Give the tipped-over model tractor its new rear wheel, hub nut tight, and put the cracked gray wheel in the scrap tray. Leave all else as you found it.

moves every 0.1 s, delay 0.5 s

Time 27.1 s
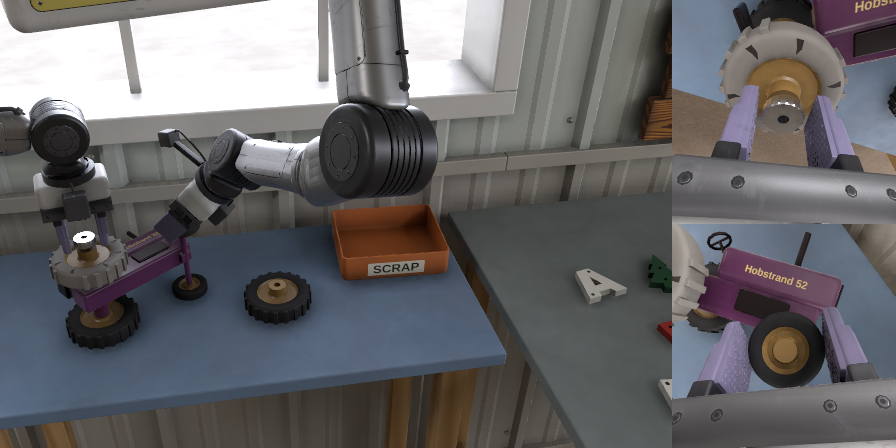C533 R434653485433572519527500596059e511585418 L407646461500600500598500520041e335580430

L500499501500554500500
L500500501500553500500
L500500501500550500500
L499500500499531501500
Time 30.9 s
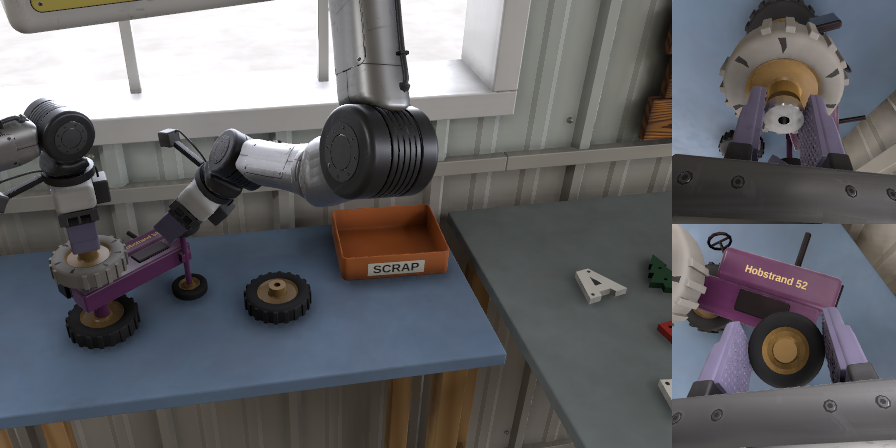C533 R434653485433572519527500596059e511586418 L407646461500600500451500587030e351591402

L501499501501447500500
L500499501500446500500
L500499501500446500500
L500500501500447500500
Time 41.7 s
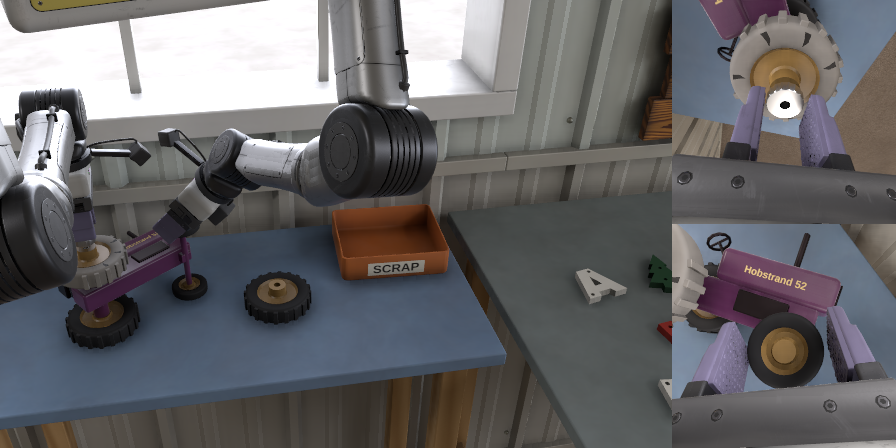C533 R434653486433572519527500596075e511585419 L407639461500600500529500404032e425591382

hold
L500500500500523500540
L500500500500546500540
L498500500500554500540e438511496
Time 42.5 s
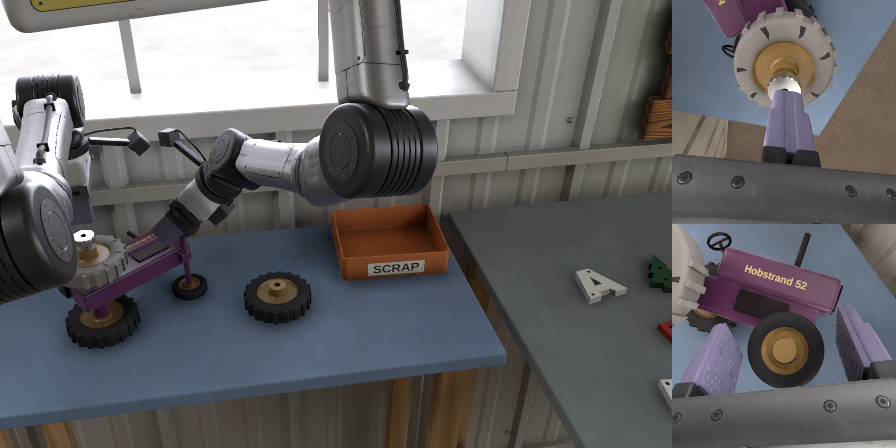C533 R435653486433572519527500596080e511585418 L408637461500600500506500400000e416593380

L500501500500551500500
L500506500500532500500
L500511500500511499508
L501513500
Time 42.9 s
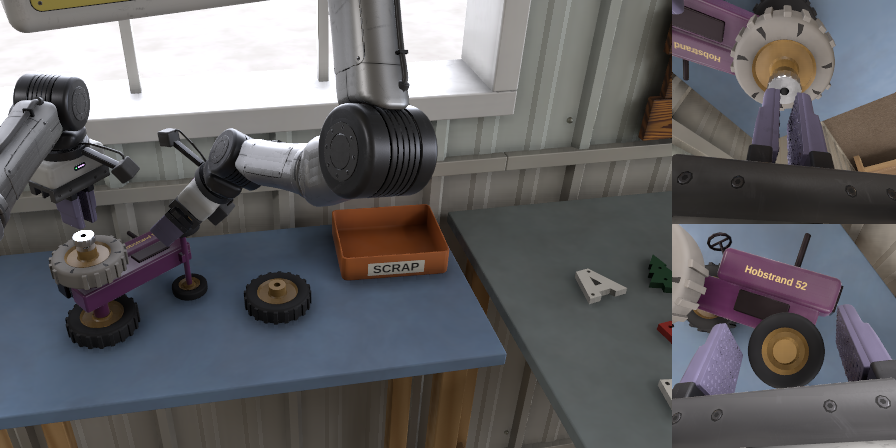C533 R434653485433572519527500596080e511585418 L407636461500600500431500428020e390596382

L500513500500499500494e498500501
L500513500
L500513500
L500508500
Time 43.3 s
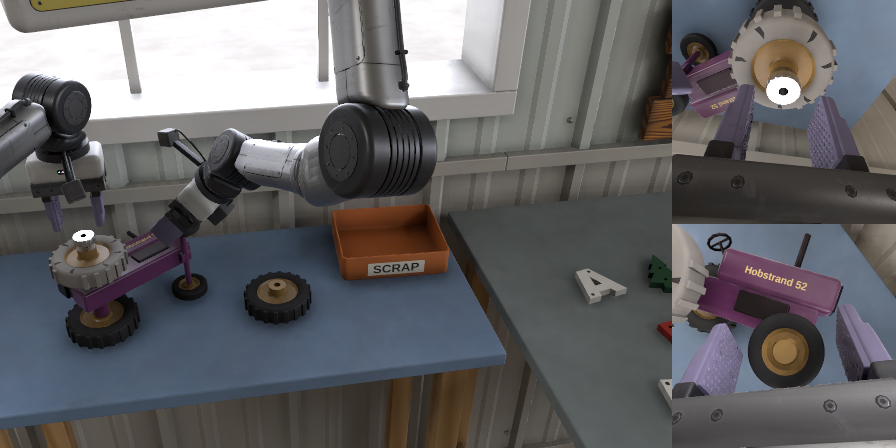C533 R434653486433572519527500596080e511585418 L407638461500600500402500479052e376595386

hold
hold
hold
R500500500500500500494 L501500499500500500495
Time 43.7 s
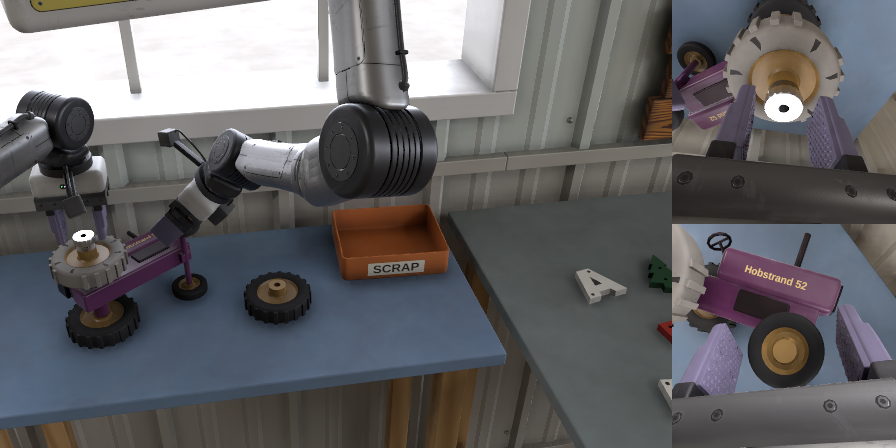C533 R434653486433572519527500596080e511585418 L407644461500600500402500479046e376595386

R500500500500500500460 L501500499500500500460
R500500500500500500460 L501500499500500500460
R500500500500500500460 L500500500500500500460
R500500500500500500460 L500500500500500500460
R500500500500500500460
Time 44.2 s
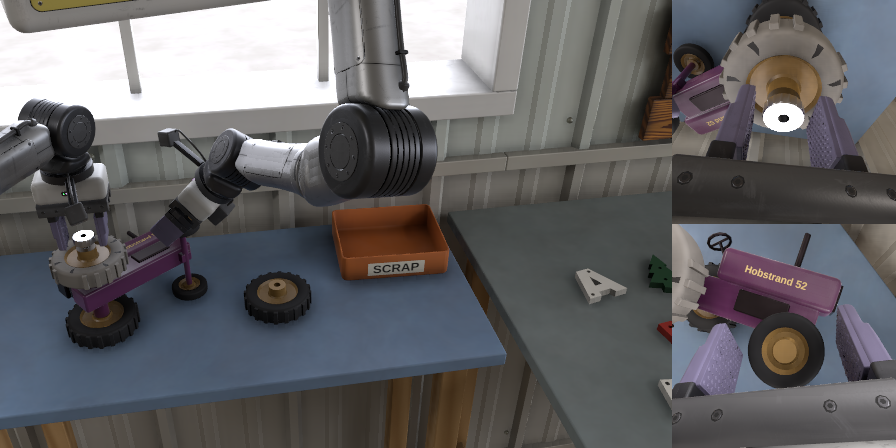C533 R434653486433572519527500596080e511585418 L407645461500600500402500479046e376595386

R500500500500500500490
R500500500500500500490 L500500500500497500500
R500500500500500500490 L500500501500478500500
L500500501500456500500
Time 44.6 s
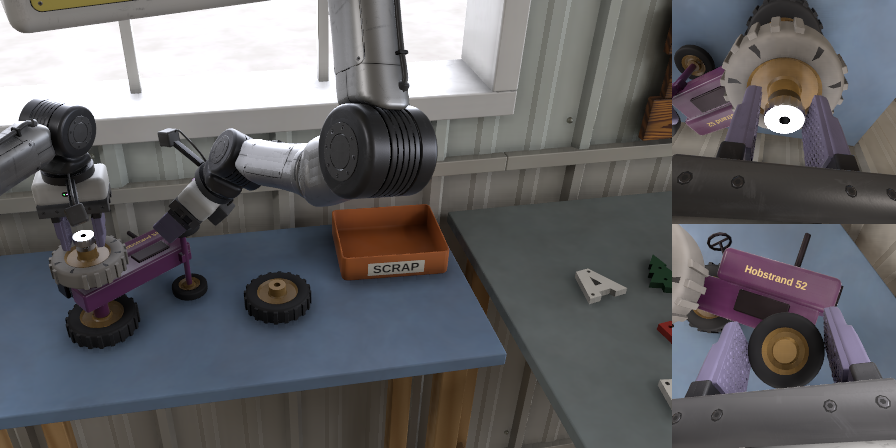C533 R434653485433572519527500596059e511585418 L407645461500600500402500479032e376595386

L501500500500446500500
L501500499500444500500
L501500500500443500500e557496492
L501500500500444500500
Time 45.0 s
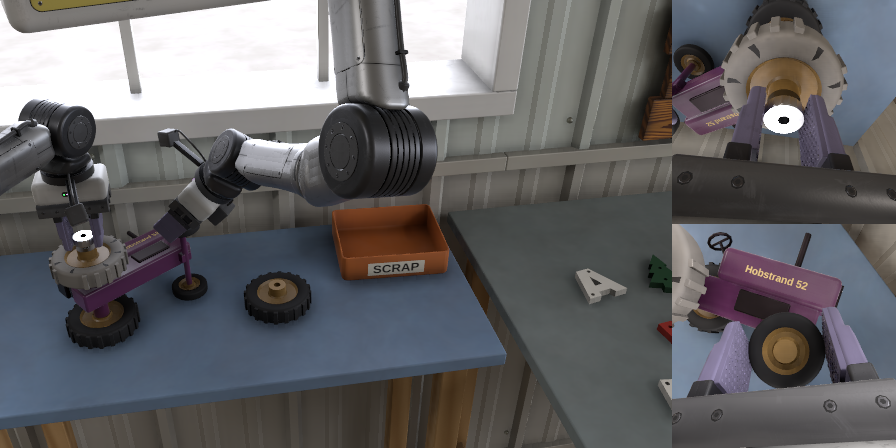C533 R434653485433572519527500596059e511585418 L407645461500600500403500477031e377595385

L500500500500444501500
L500499500500448501500
L500498500500467500500
L500497500500487500500
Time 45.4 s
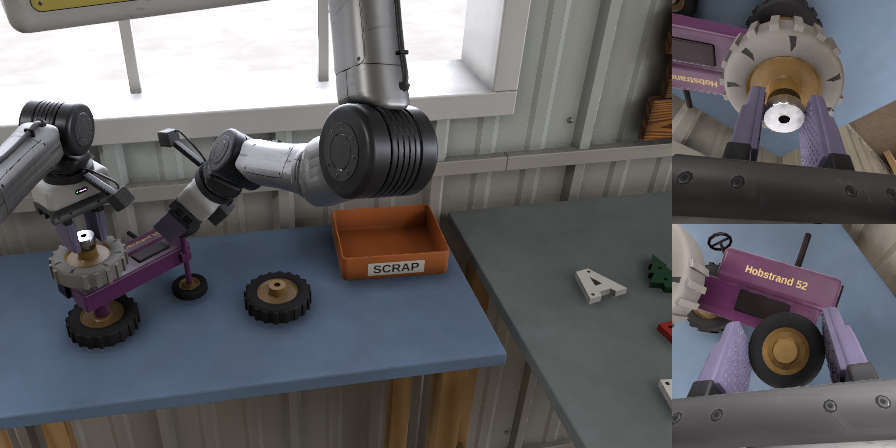C533 R434653485433572519527500596059e511585419 L407645461500600500450500413032e403595380

Le500500500
hold
hold
hold
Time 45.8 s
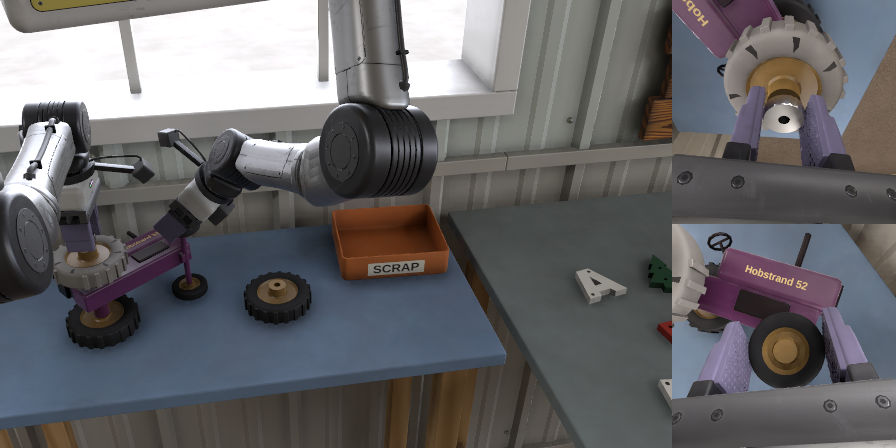C533 R434653485433572519527500596059e511585418 L407645461500600500524500403032e425591382

R500500500500500500521 L500493500
L500486500
L500481500
L500480500
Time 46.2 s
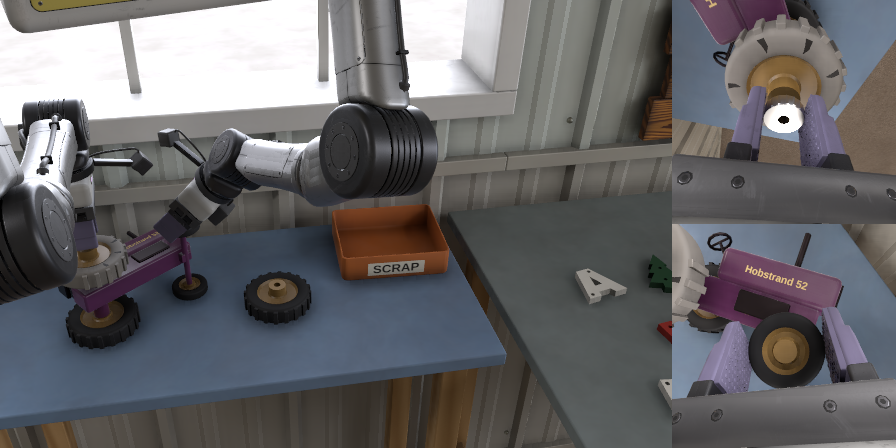C533 R434653485433572519527500596059e511585418 L407645461500600500529500404031e425591382

L500487500
hold
hold
L500500500
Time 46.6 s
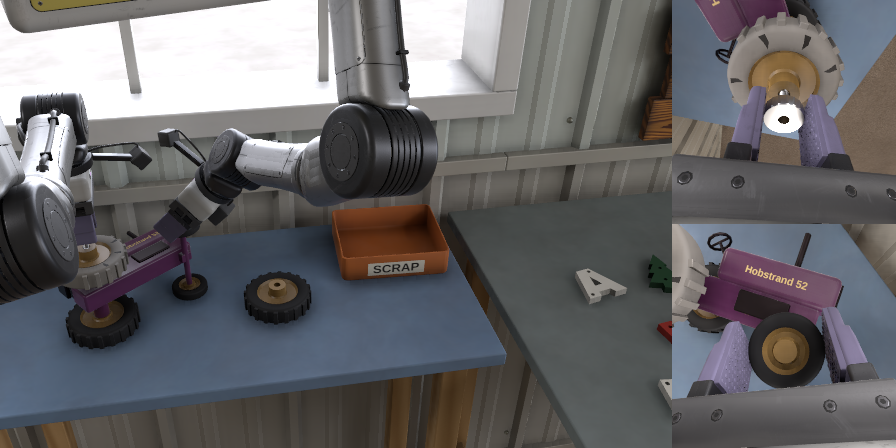C533 R434653485433572519527500596059e511585418 L407641461500600500529500404031e426591382

hold
hold
R500486500e508498499 L498499496502499498500
R498472499500500500497e509495495 L496498491504497495500
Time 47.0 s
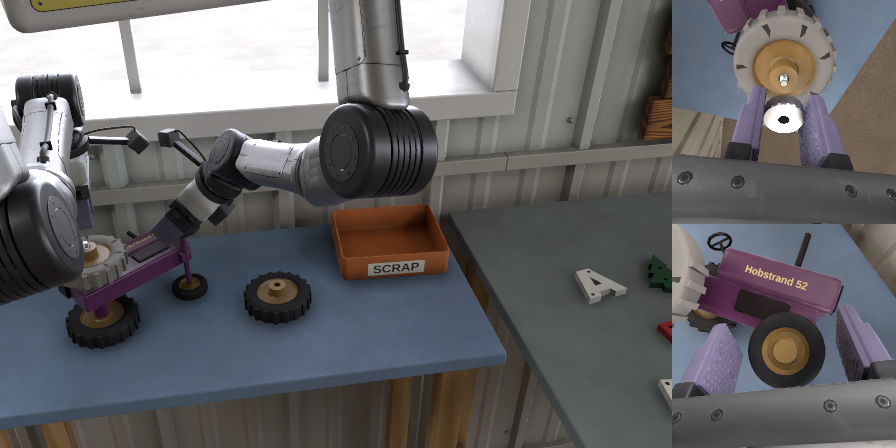C533 R434653485433572519527500596080e511585418 L407636461500600500529500404031e426591382

R491466492500496498500e505495495 L493496485507495492500
R480467485500492497500e500498498 L491495480509493489500
R471479478500488496500e497505506 L490494478510492487500
R466493473500485495495e493511512 L490494478510492487500
R464499472500483494500e486512514 L490493479511492487500
R464499471499483494497e485514519 L489493478511492487500
